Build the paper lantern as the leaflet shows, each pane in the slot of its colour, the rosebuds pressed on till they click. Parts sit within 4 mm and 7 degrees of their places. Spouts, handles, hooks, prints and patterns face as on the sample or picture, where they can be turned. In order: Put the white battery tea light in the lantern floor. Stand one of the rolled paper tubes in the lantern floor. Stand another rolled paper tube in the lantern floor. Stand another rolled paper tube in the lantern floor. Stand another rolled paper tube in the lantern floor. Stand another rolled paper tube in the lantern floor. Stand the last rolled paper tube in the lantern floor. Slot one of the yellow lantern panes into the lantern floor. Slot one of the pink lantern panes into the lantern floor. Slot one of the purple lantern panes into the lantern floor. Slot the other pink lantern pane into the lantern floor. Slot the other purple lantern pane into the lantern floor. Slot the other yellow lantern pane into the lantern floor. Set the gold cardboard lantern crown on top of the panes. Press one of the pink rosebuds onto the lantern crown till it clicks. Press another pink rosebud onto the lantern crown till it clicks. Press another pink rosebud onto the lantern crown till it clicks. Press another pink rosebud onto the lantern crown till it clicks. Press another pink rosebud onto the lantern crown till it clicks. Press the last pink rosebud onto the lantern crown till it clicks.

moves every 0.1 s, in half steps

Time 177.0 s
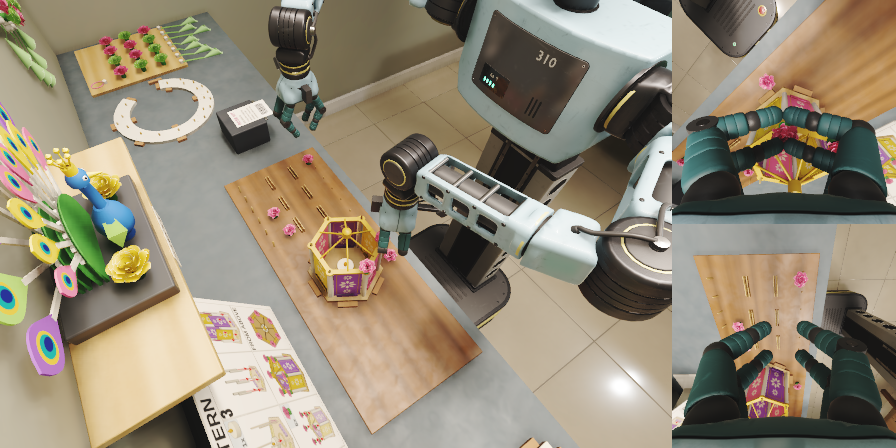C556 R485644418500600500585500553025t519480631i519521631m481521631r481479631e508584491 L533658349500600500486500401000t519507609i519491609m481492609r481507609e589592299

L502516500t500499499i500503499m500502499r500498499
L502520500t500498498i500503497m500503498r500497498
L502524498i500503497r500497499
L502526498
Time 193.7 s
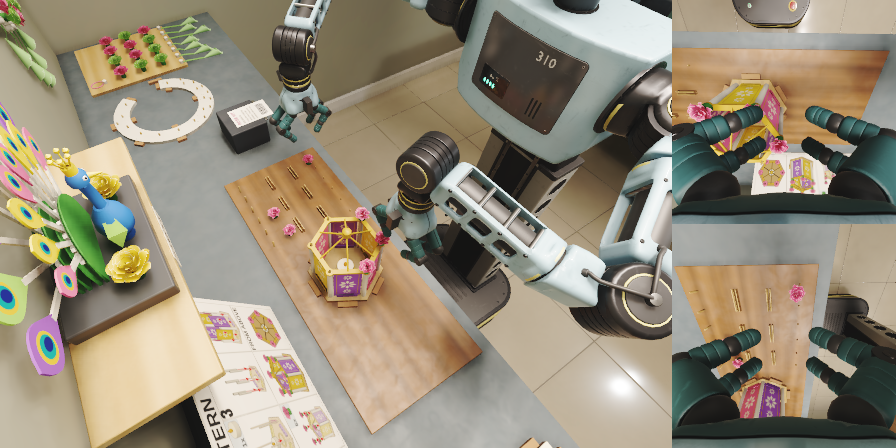C556 R484657426500600500585500553040t519472612i519529614m481530615r481470615e511589496 L538650339499600500554501416036t519526611i519474611m481474610r481526610e600611296

R499560532i500497497m500497496r500503496 L567484379
R501560533t500502499i500498499m500498499r500502499 L567484379t500500499
R501558533 L567484379
R501558533 L567484379
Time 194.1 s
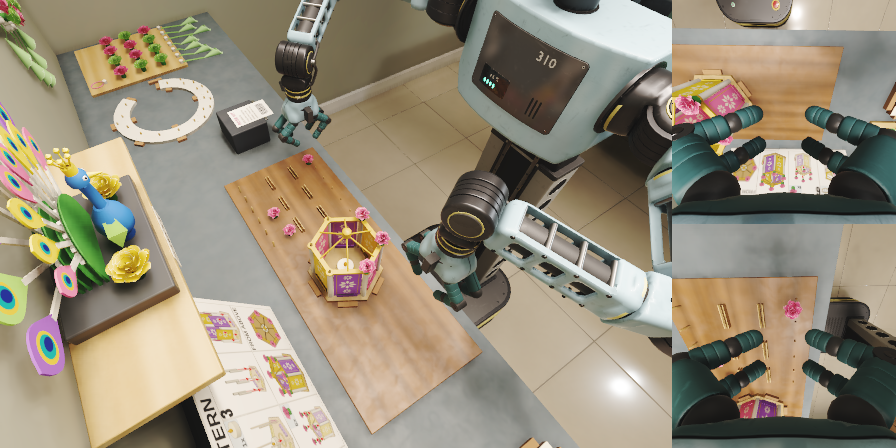C556 R484667430500600500585500553036t519474611i519527611m481527612r481473612e513592499 L548647321499600501554501416036t519526611i519474611m481474610r481526610e619607289

R499558532t500501499i500499499m500499499r500501499 L564484384
R499558532 L559484394
R500554528500500500500i500499499r500501499 L547488416
R500548524t500499500i500501500m500501499r500499499 L533492442
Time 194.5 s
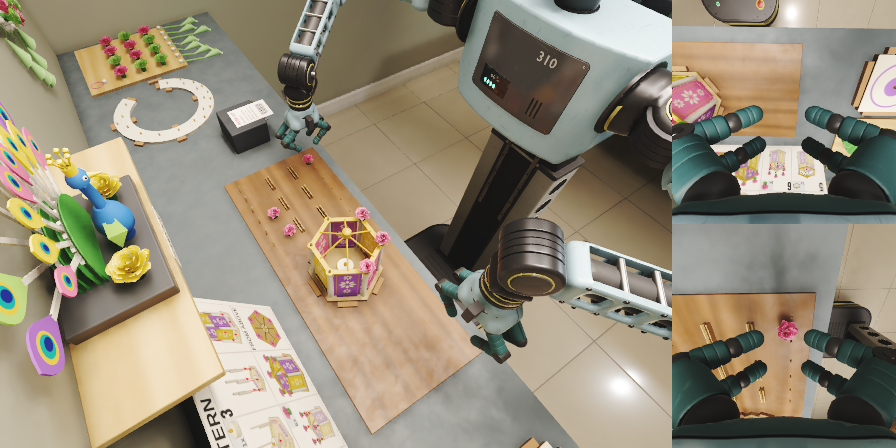C556 R483678436500600500585500553034t519475610i519525611m481526611r481474611e514594500 L559645300499600501554501416036t519526610i519474611m481474610r481526610e634602287

R499540518 L519496468
R500532510t500499501r500499500 L508498487498500500500
R501526506e493500493
R502520502e491498491 L502498500
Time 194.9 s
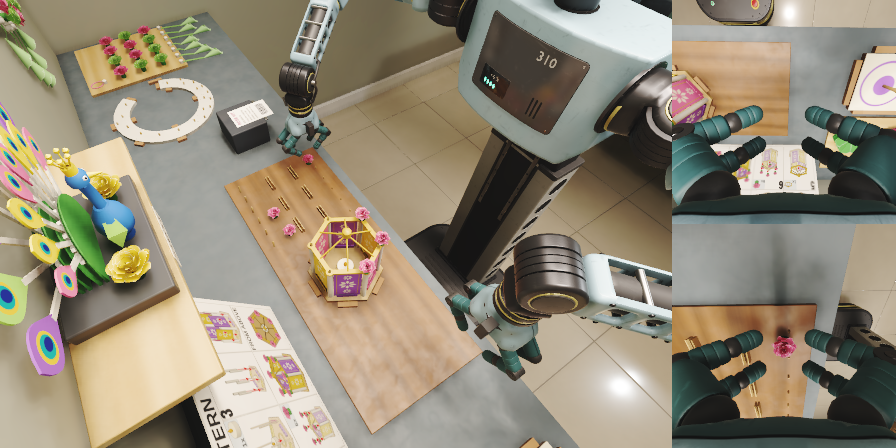C556 R483685439500600500585500553036t519474611i519526611m481526611r481474611e514595500 L561644295500600500554500416036t519526610i519474611m481474610r481526610e637601288

R502516502
R502512500
hold
hold
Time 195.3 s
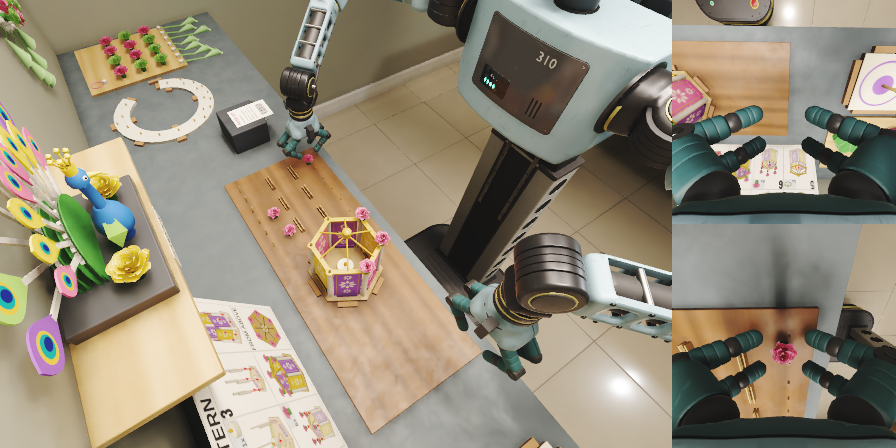C556 R483688439500600500585500553036t519474611i519526611m481526611r481474611e513595499 L562644295500600500554500416036t519526610i519474611m481474610r481526610e637601288

hold
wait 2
R502510502
R502522502
R502534502
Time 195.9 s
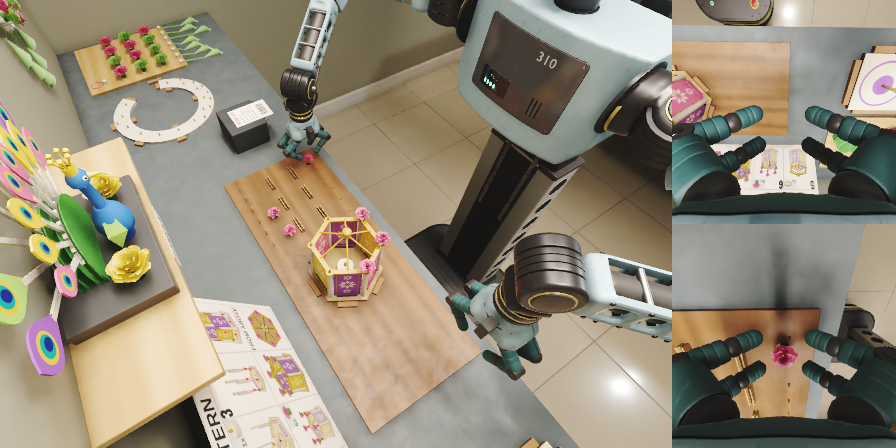C556 R483689439500600500585500553036t519474611i519526611m481526611r481474611e513595498 L562644295500600500554500416036t519526610i519474611m481474610r481526610e637601288

R502538502
R502534500
R502524500
R502514500
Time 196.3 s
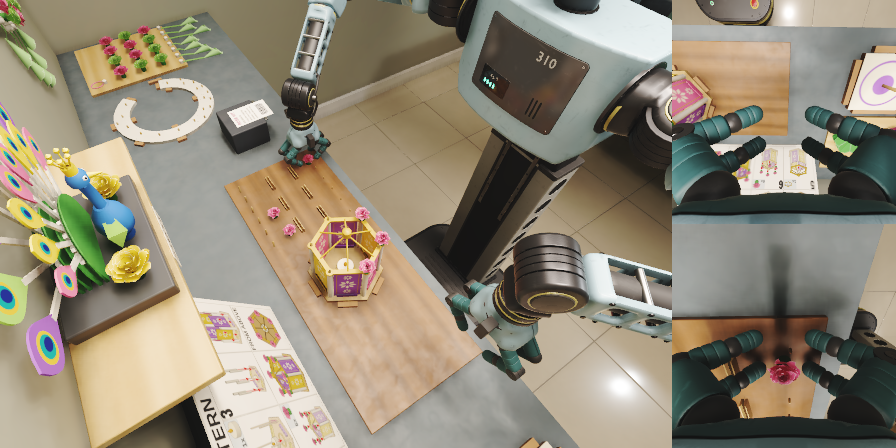C556 R483695439500600500585500553036t519474611i519526611m481526611r481474611e511597496 L561644295500600500554500416036t519526610i519474611m481474610r481526610e637601288

hold
hold
hold
Rt500503499i500496499m500496499r500503499
R502502502
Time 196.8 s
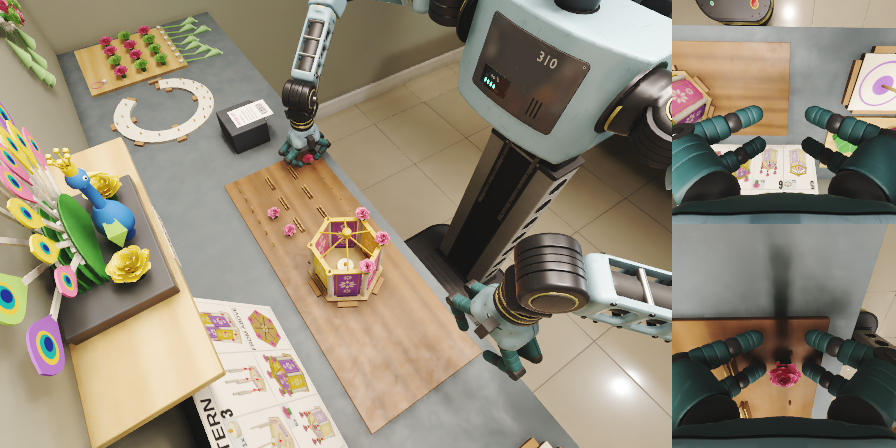C556 R483696439500600500585500553035t519474611i519526610m481526610r481474610e511597495 L562644295500600500554500416036t519526610i519474611m481474610r481526610e637601288

Rr500503499
Rt500504499i500497499m500495499r500503499
Rt500506499i500494499m500494499r500504499
Rr500505500
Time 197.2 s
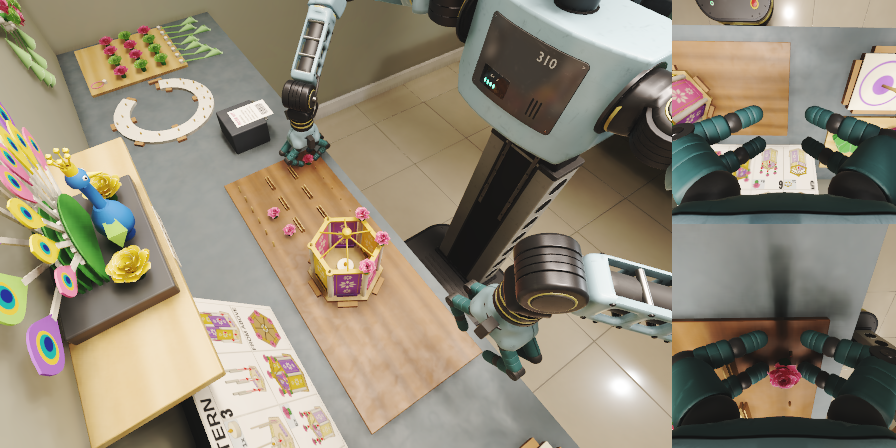C556 R483696439500600500585500553025t519479609i519521609m481520609r481477609e511597496 L562644295500600500554500416036t519526610i519474611m481474610r481526610e637601288

Rt500505500i500495500m500495500r500505500
Rt500505500i500495500m500495500r500505500
Rt500505500i500495500m500495500r500505500
Rt500505500i500495500m500495500r500505500
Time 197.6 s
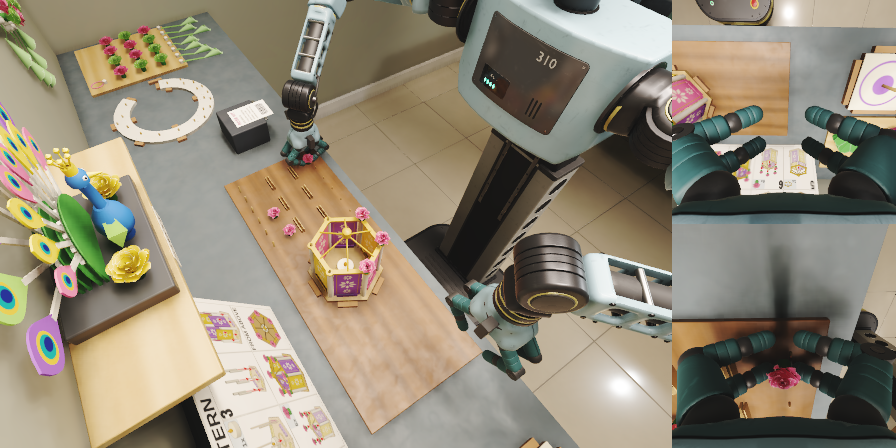C556 R483696439500600500585500553014t519485609i519516609m481515609r481482609e511597496 L561644295500600500554500416036t519526610i519474611m481474610r481526610e637601288

Rt500505500i500495500m500495500r500505500
Rt500505500i500495500m500501500r500500499
Rt500505500i500495500m500501499r500499499
R502500500t500505500i500495500m500501499
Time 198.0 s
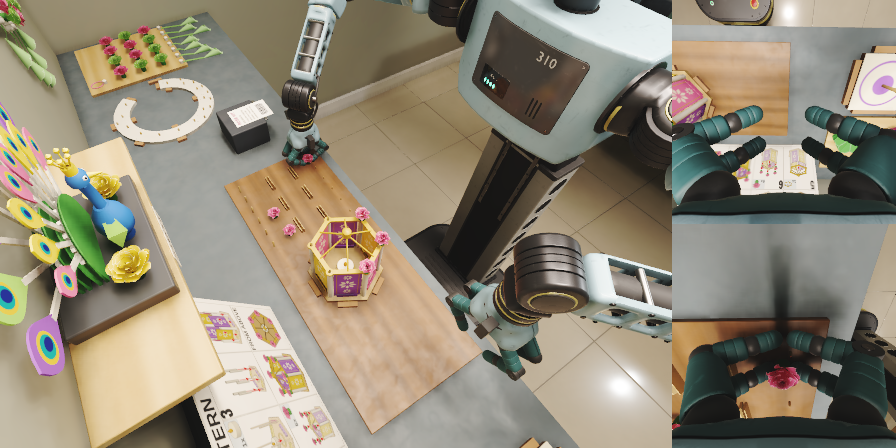C556 R483696439500600500585500553001t519492609i519509609m481514609r481484609e511597496 L562644295500600500554500416036t519526610i519474611m481474610r481526610e637601288

Rt500504500i500495500
Rt500500499i500499499m500498499r500502499
R502498500t500500499i500499498m500497499r500503499
R502490500t500502497i500497496m500495497r500505497
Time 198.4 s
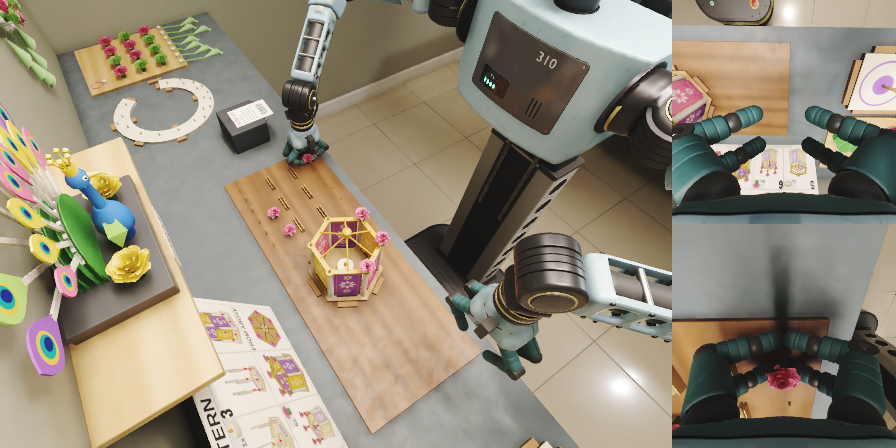C556 R483696439500600500585500553000t519494609i519507609m481513609r481484609e511597496 L562644295500600500554500416036t519526610i519474611m481474610r481526610e637601288

R502478498t500503497i500495496m500493496r500507496
R505466483500496500500m500494496
R508458461500494500500
R515450429500490500500r500505497
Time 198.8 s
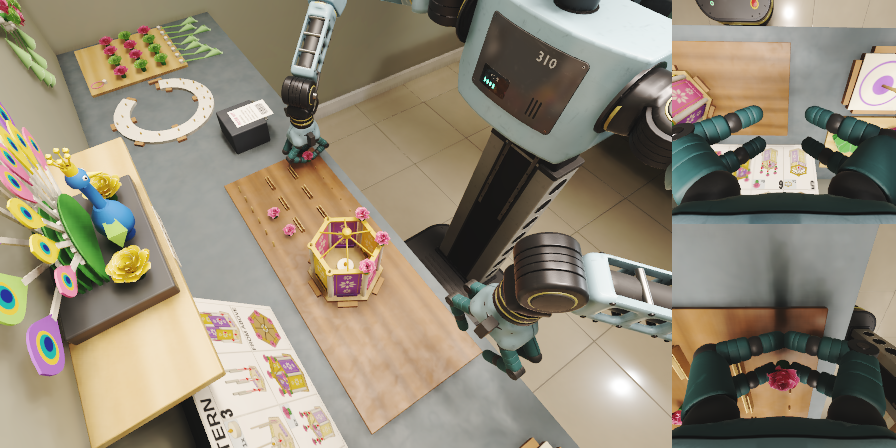C556 R483691436500600500584500555000t519494608i519506608m481512608r481486608e511596496 L562644296500600500554500416036t519526610i519474611m481474610r481526610e637601288

R521442404500488500500m500495497
R525438388500484500500t500500501i500501500m500499500r500501500e458482433
R524436382500484500500i500501500 L502500500
R524436380500482500500t500499500
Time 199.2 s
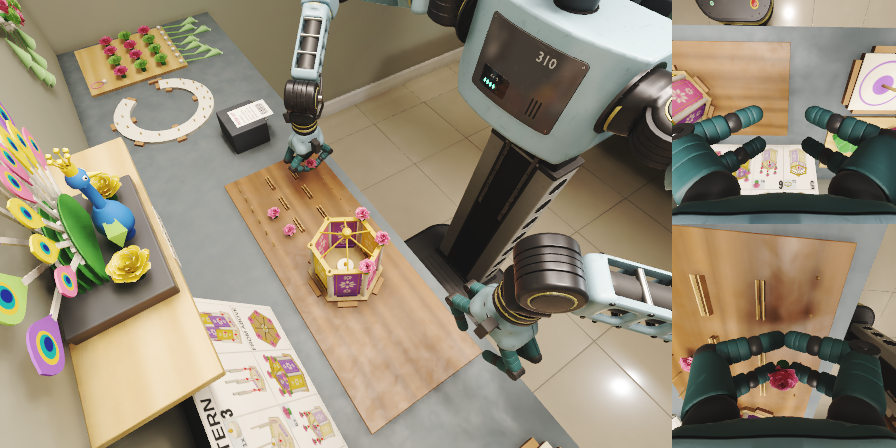C556 R487681418500600500579500561000t519494608i519508608m481512608r481486608e504593486 L561644295500600500554500416036t519526610i519474611m481474610r481526610e637601288

R526436381500484500500t500500499i500499499m500499499r500501499
R526438381498484500500t500501499i500498499m500498499r500502499
R526438381498484500500t500503498i500495497m500496497r500504497
R526440383498482500500i500495497m500495496r500505497
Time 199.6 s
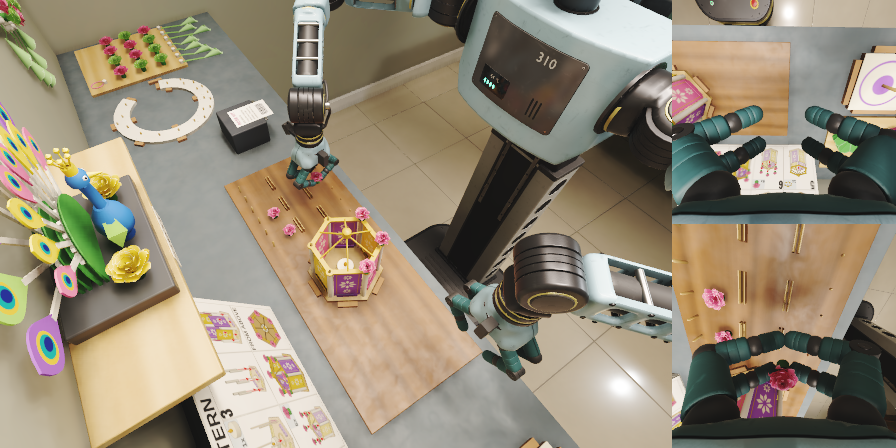C556 R491670397500600500572500569000t519494608i519507608m481512608r481486608e499591469 L562644295500600500554500416036t519526610i519474611m481474610r481526610e637601288

R526440385500482500500t500500501i500499500m500499499r500501499
R525444390500484500500t500500501
R522448396498486500500e501482401
R519460412498488500500r500501500e505486414
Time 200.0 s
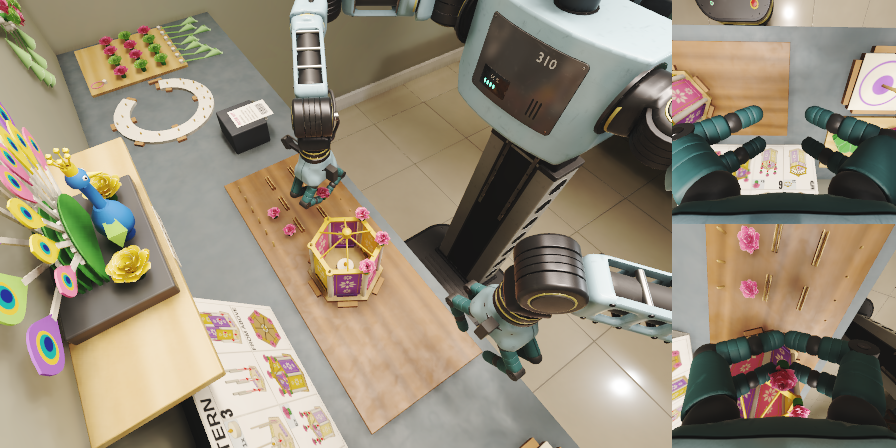C556 R495660377500600501565499576000t519494609i519507608m481512608r481486608e497588452 L562644295500600500554500416036t519526610i519474611m481474610r481526610e637601288

R517474430498490500500t500501499e508488434
R511494457
R505508481
R501510496
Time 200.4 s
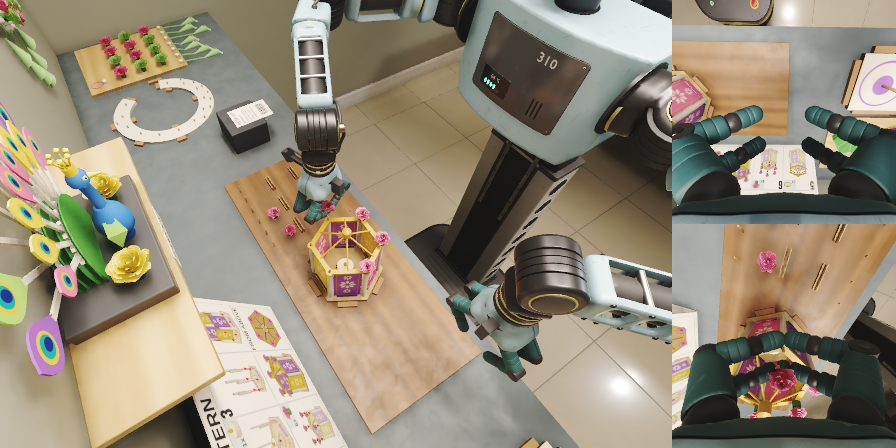C556 R497658367500600501562499579000t519494609i519507608m481512608r481486608e499586442 L562644295500600500554500416036t519526610i519474611m481474610r481526610e637601288

hold
hold
R501500504
hold
hold
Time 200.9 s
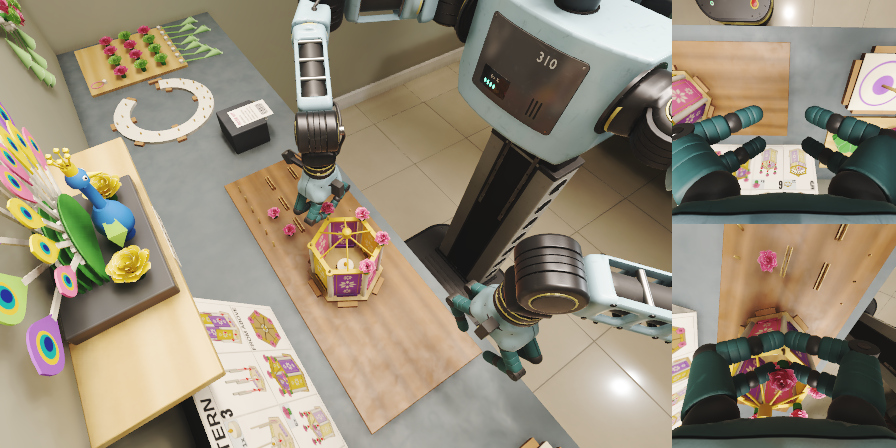C556 R497659367500600500562500579000t519494609i519507608m481512608r481486608e499587442 L562644295500600500554500416036t519526610i519474611m481474610r481526610e637601288

R501506504494500499500
R501514504490500497500
R501518504488500496500
R501520504490498497500
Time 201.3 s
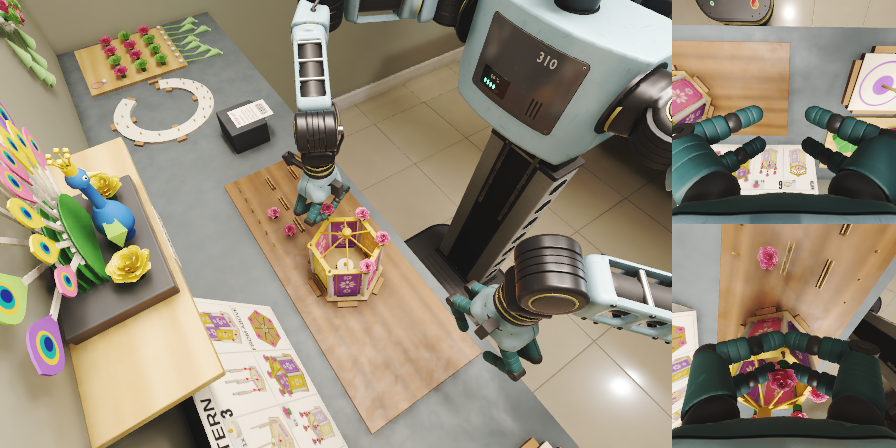C556 R497661367501600496562502579000t519494609i519507608m481512608r481486608e498588444 L562644295500600500554500416036t519526610i519474611m481474610r481526610e637601288

R501518504492500497500
R501516504
R502512502498500500500
R502510502
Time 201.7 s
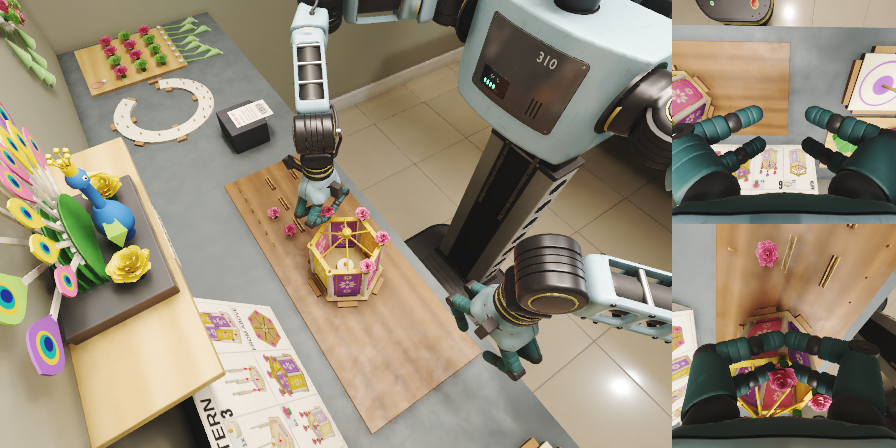C556 R498664368503600493562504579000t519494609i519507608m481512608r481486608e498590446 L562644295500600500554500416036t519526610i519474611m481474610r481526610e637601288

hold
hold
hold
hold
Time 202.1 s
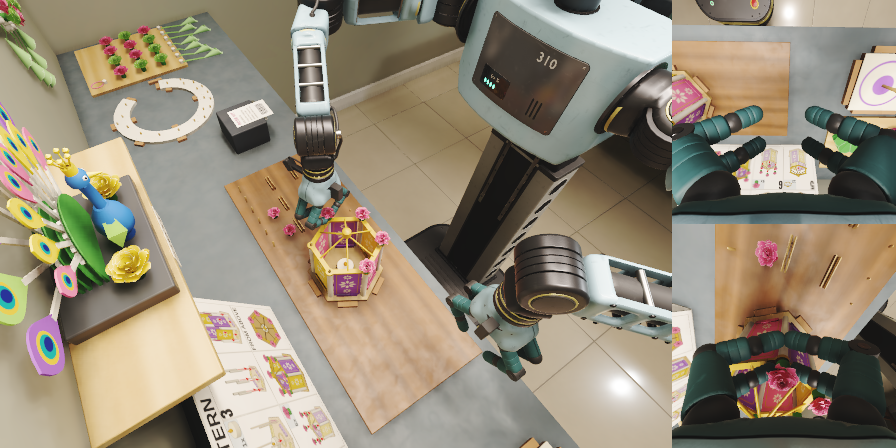C556 R498665368503600493561504579000t519494609i519507608m481512608r481485609e498590446 L562644295500600500554500416036t519526610i519474611m481474610r481526610e637601288

hold
hold
hold
R499500504
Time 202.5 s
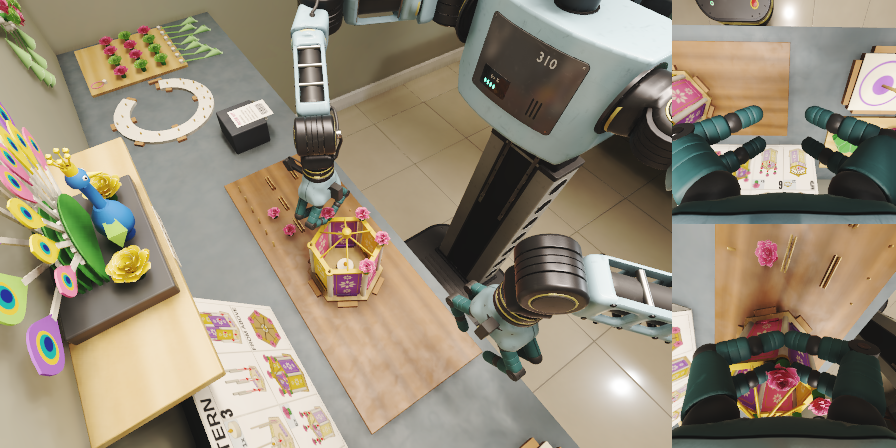C556 R498665368503600493561504579000t519494609i519507608m481512608r481485609e498590446 L562644295500600500554500416036t519526610i519474611m481474610r481526610e637601288

hold
hold
hold
hold
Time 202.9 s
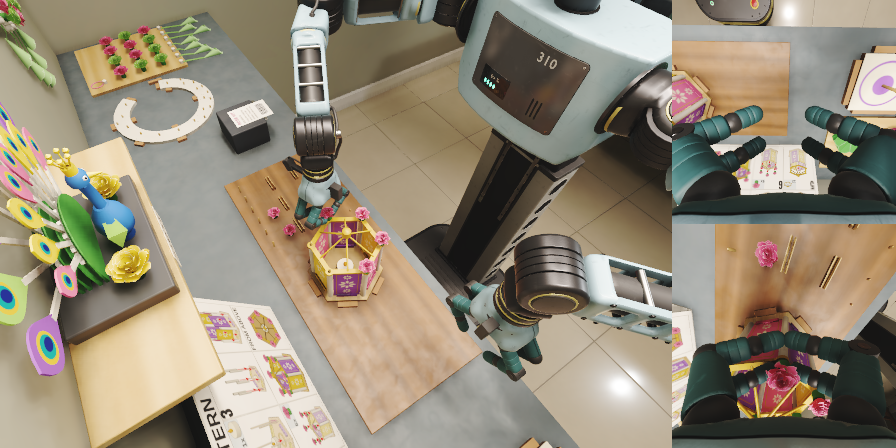C556 R497665368503600493561504579000t519494609i519507608m481512608r481485609e498590446 L562644295500600500554500416036t519526610i519474611m481474610r481526610e637601288

Rt500496500i500504500m500502500r500499499
Rt500488501i500512501m500508501r500494500
Rt500485501i500517501m500512501r500490501
R502498502t500485501i500515501m500511501
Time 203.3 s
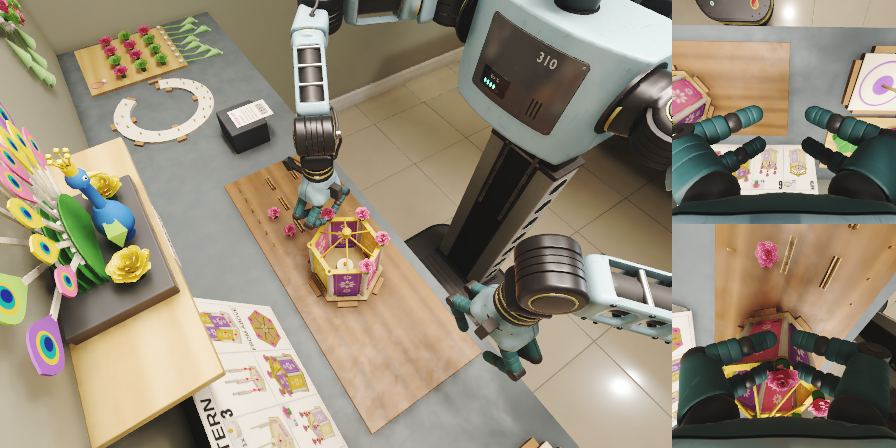C556 R497665368503600493561504579016t519484609i519517609m481519609r481480609e498590446 L562644295500600500554500416036t519526610i519474611m481474610r481526610e637601288

hold
hold
hold
hold
R502492502
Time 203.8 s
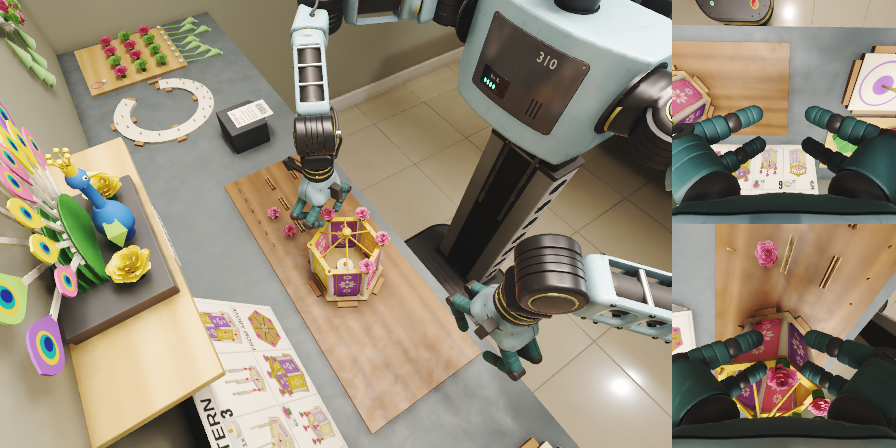C556 R497665368503600493561504579034t519474610i519525610m481525610r481475610e498590446 L562644295500600500554500416036t519526610i519474611m481474610r481526610e637601288

R502482502
R502466502
R499456504
R499458504
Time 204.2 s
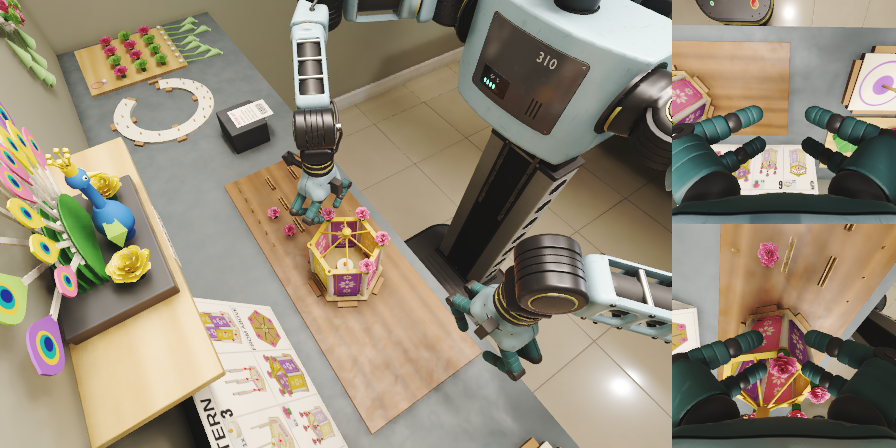C556 R497660368502600493561504579034t519474610i519525610m481525610r481475610e498588447 L562644295500600500554500416036t519526610i519474611m481474610r481526610e637601288

R501468504
R502480502
hold
hold
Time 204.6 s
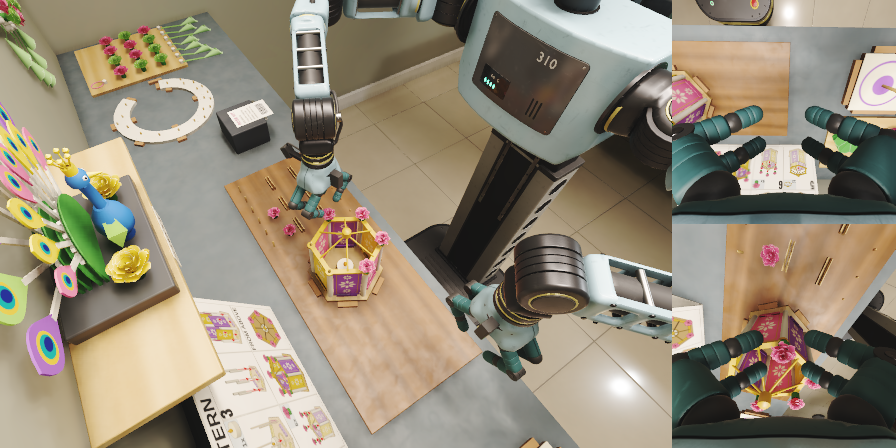C556 R498656368503600493561504579034t519474610i519525610m481525610r481475610e498587447 L562644295500600500554500416036t519526610i519474611m481474610r481526610e637601288

hold
R500502502502500500500t500504499i500496499m500496499r500504499
R500504502504500503500
R500504502506500503500t500504499i500496499m500496499r500504499
Rt500505500i500495500m500495500r500505500
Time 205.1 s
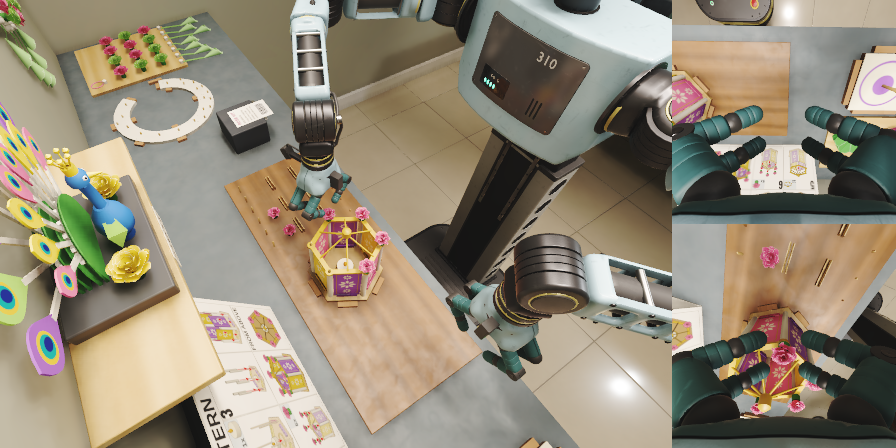C556 R497657368502600495561503579027t519478609i519522609m481522609r481478609e498587446 L562644295500600500554500416036t519526610i519474611m481474610r481526610e637601288

R502502500504500501500t500505500i500495500m500495500r500505500
R502502500504500501500t500505500i500495500m500495500r500505500
Rt500505500i500495500m500495500r500505500
R500502502504500503500t500505500i500495500m500495500r500505500
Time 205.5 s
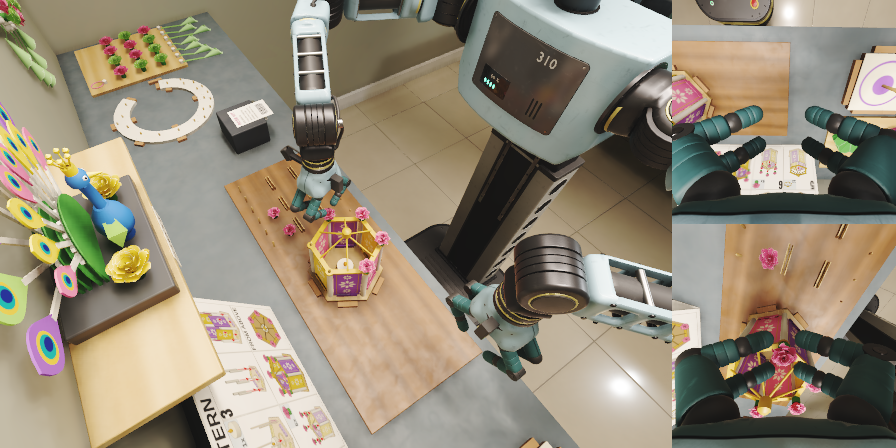C556 R497657368501600497561501579016t519484609i519517609m481517609r481484609e498587444 L562644295500600500554500416036t519526610i519474611m481474610r481526610e637601288

R500502502t500505500i500495500m500495500r500505500
R500502502504500503500t500505500i500495500m500495500r500505500
R500504502t500505500i500495500m500495500r500505500
R502506502t500505500i500495500m500495500r500505500
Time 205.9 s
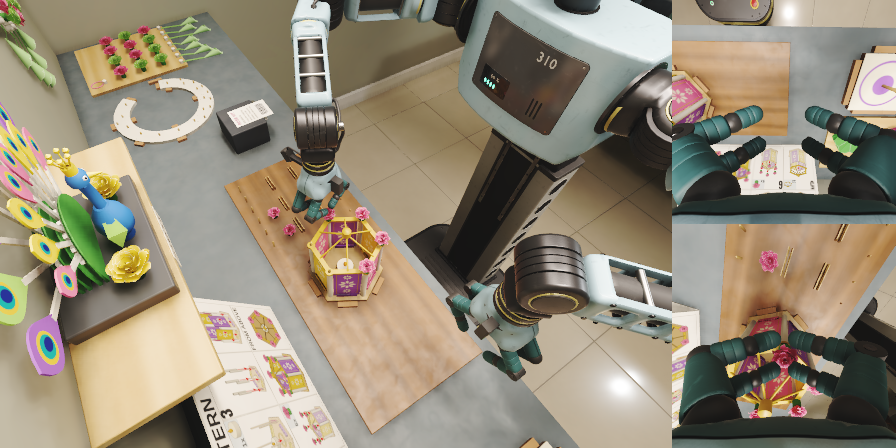C556 R497658367500600499561500579004t519491609i519511609m481511609r481489609e498587443 L562644295500600500554500416036t519526610i519474611m481474610r481526610e637601288

R502510502502500500500t500505500i500495500m500495500r500505500
R502514502i500495500m500495500r500505500
R499516504t500501499i500499499m500499499r500501499
R499520504t500502499i500497498m500498499r500503499
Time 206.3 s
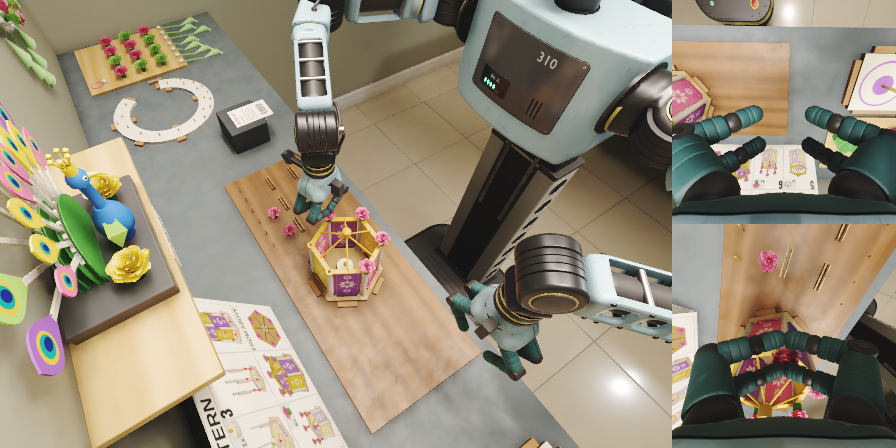C556 R497659367500600500561500579000t519494609i519507610m481507608r481493609e498587442 L562644295500600500554500416036t519526610i519474611m481474610r481526610e637601288

R499522504r500503499
R501524504t500502499
R501524504
R501522504
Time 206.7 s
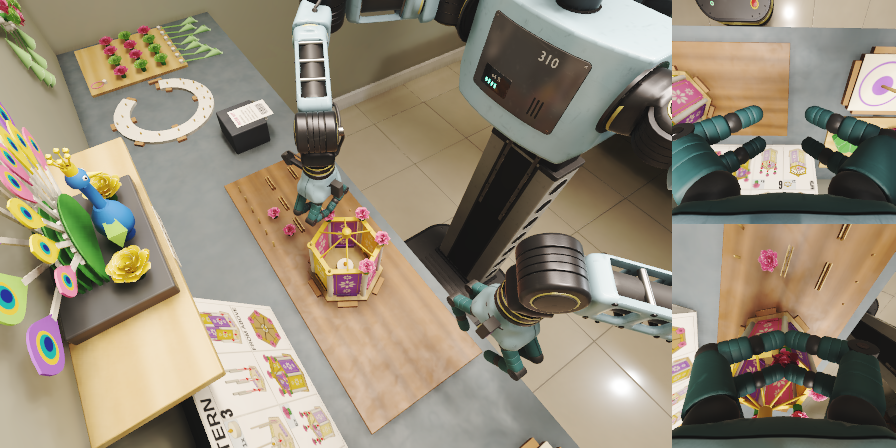C556 R497660367500600499562500579000t519495609i519507609m481507605r481493606e498588443 L562644295500600500554500416036t519526610i519474611m481474610r481526610e637601288

R501510504
R501498504
R501486504i500498498
R501478504t500501499
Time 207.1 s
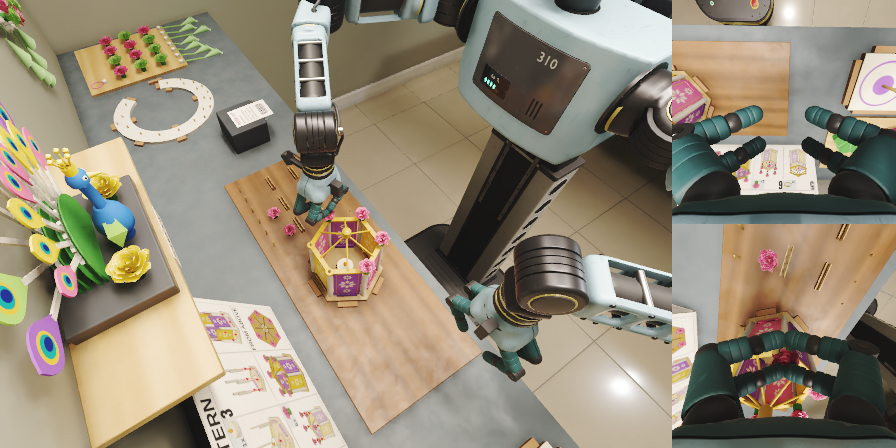C556 R497659367501600500561500579000t519495609i519507609m481507607r481493608e498588443 L561644295500600500554500416036t519526610i519474611m481474610r481526610e637601288

R501480504
R504486503
hold
hold
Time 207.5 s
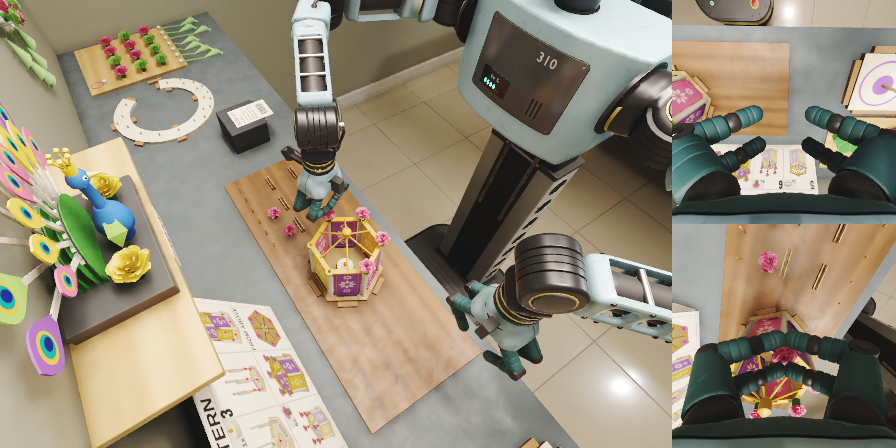C556 R497657368500600500561500579000t519495609i519507609m481507609r481494609e498586443 L562644295500600500554500416036t519526610i519474611m481474610r481526610e637601288

hold
R499490504t500500499i500499499r500501499
R495482503500494500500t500495500i500504500m500503500r500496500
R485490508500478500500t500487502i500513502m500513502r500487502
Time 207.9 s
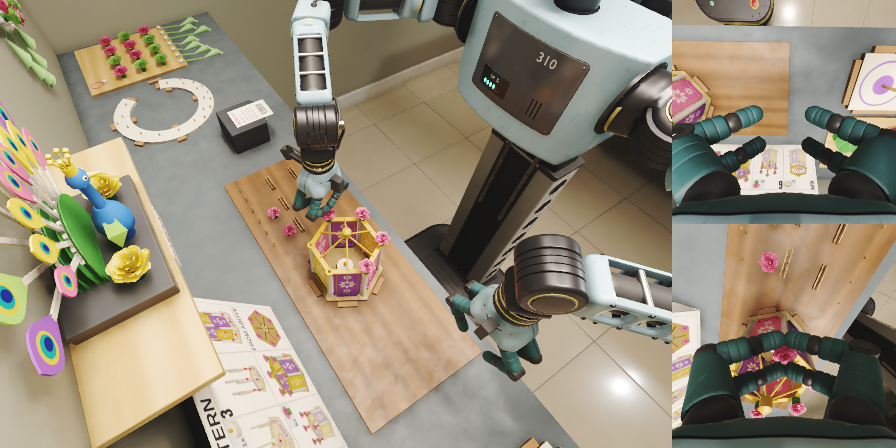C556 R497655367500600500561500579000t519493609i519508609m481507609r481493609e498586443 L562644295500600500554500416036t519526610i519474611m481474610r481526610e637601288

R470508510500458500500t500484502i500519502m500519502r500481502
R458534512500442500500t500484501r500484501
R452552513498432500500
R449562515498426500500
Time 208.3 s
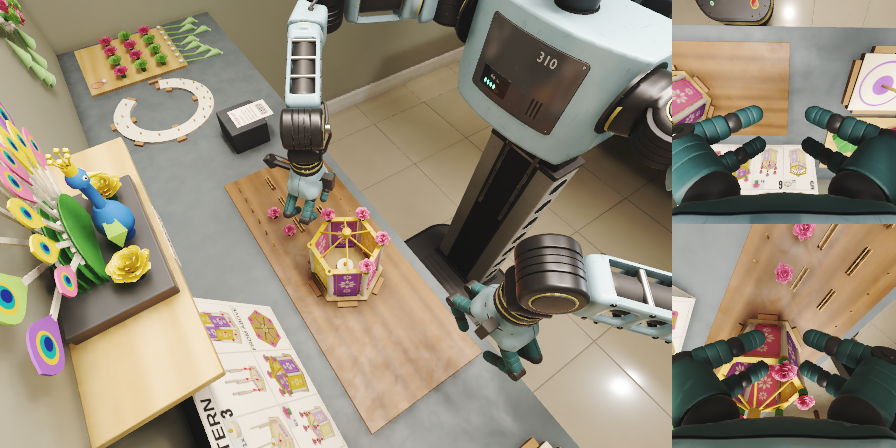C556 R491660369500600501534499594034t519475611i519526611m481525611r481475611e498589443 L562644295500600500554500416036t519526610i519474611m481474610r481526610e637601288

R447566516498424502500t500499500i500501500
R447566516500424502500
R447566516500424502500
R449568517500424502500
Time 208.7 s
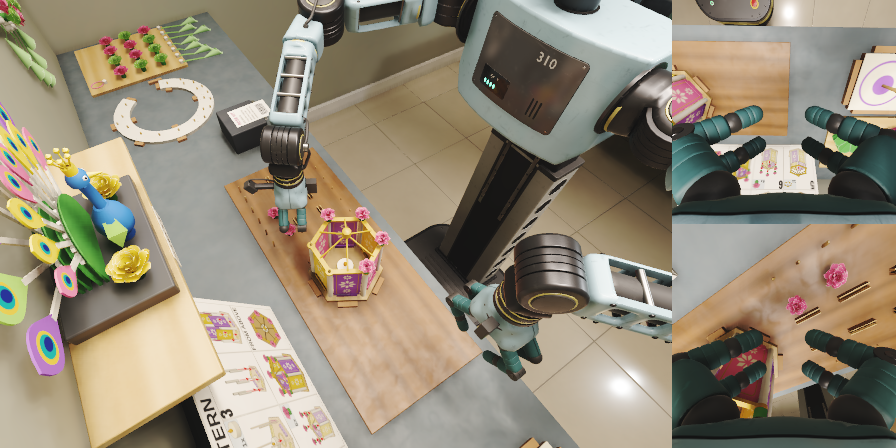C556 R481671371501600500489500599036t519474611i519527611m481526611r481474611e498595443 L562644295500600500554500416036t519526610i519474611m481474610r481526610e637601288

R449570515498426502500
R457566514498438502500
R468558509498454502500
R483546507500472502500
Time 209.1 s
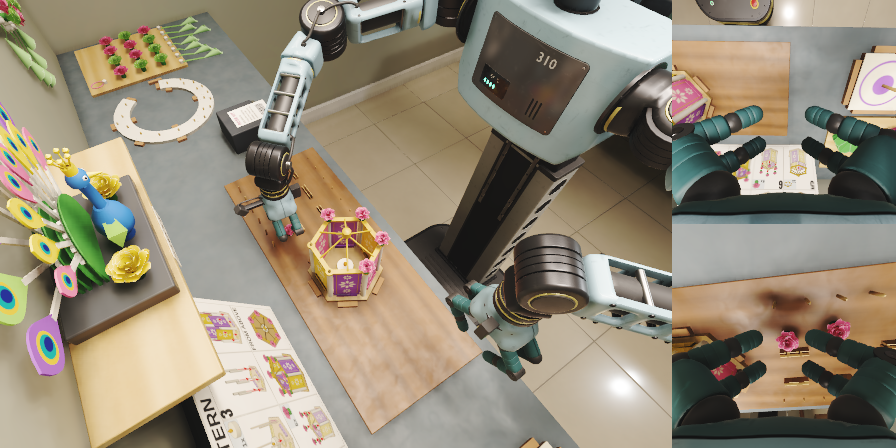C556 R473683373501600500452500588036t519474611i519527611m481526611r481474611e500602440 L562644295500600500554500416036t519526610i519474611m481474610r481526610e637601288

R493534503
R500520502
hold
hold
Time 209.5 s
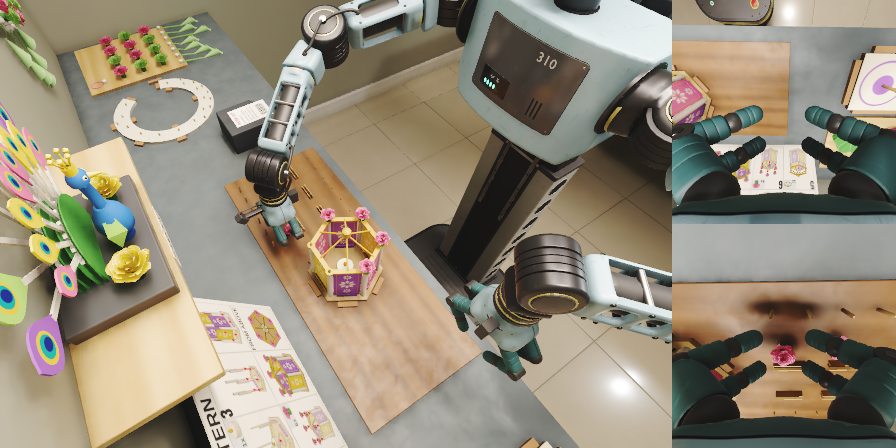C556 R472688373500600500447500585036t519474611i519527611m481526611r481474611e500604439 L562644295500600500554500416036t519526610i519474611m481474610r481526610e637601288

hold
R504508503
R506520503
R506532503
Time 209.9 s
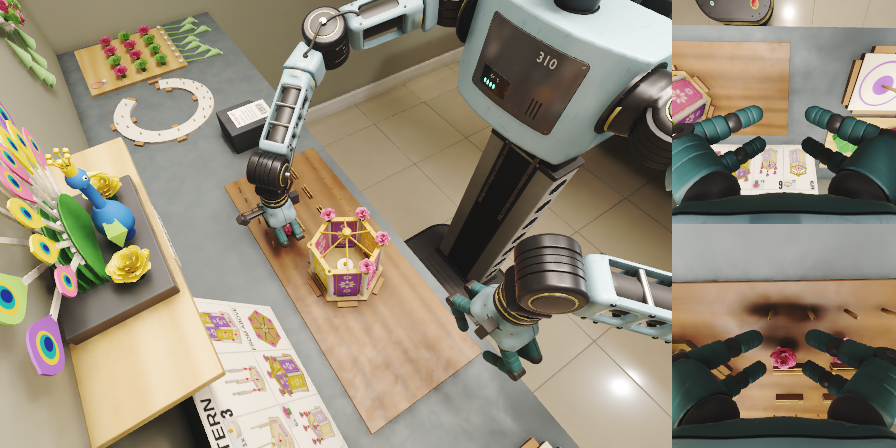C556 R472690373500600500447500585036t519474611i519527611m481526611r481474611e501605439 L562644295500600500554500416036t519526610i519474611m481474610r481526610e637601288

R504538503
R502534502
R502526502
hold
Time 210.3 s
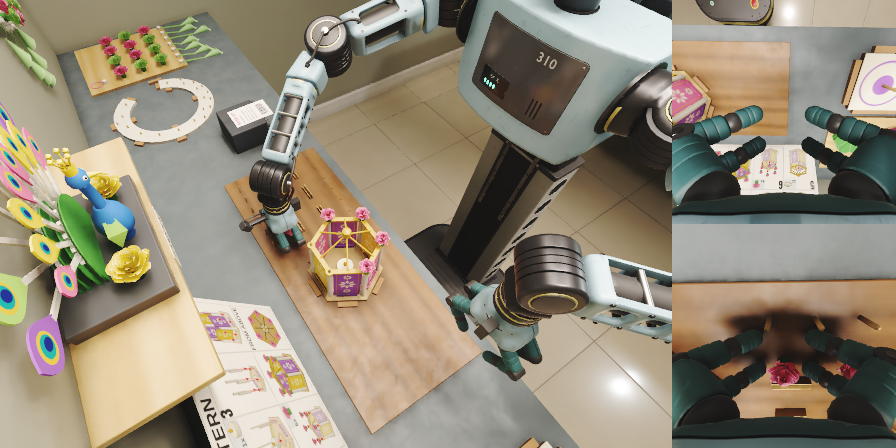C556 R473696373500600500447500585036t519474611i519526611m481526611r481474611e502608437 L562644295500600500554500416036t519526610i519474611m481474610r481526610e637601288

hold
hold
hold
Rt500504499i500497499m500497499r500504499
hold
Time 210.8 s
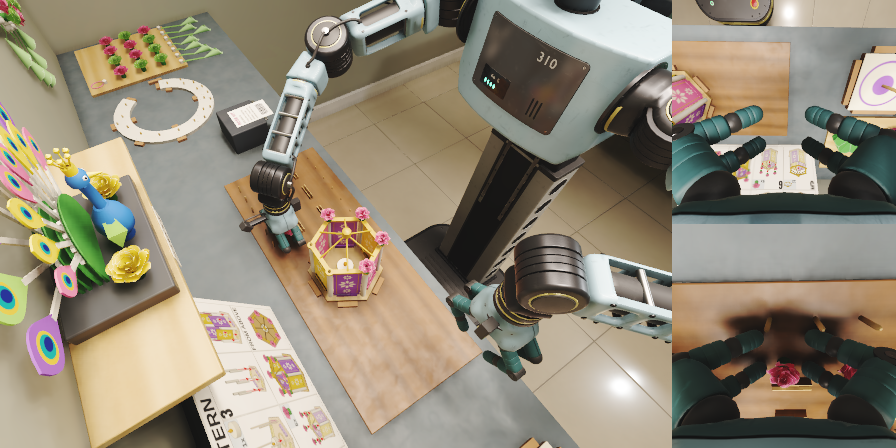C556 R473696373500600500447500585033t519476610i519526610m481525610r481475610e502608437 L562644295500600500554500416036t519526610i519474611m481474610r481526610e637601288

hold
Rt500506499i500497499m500497499r500505499
Ri500496499m500494499r500506499
Rt500505499i500494499
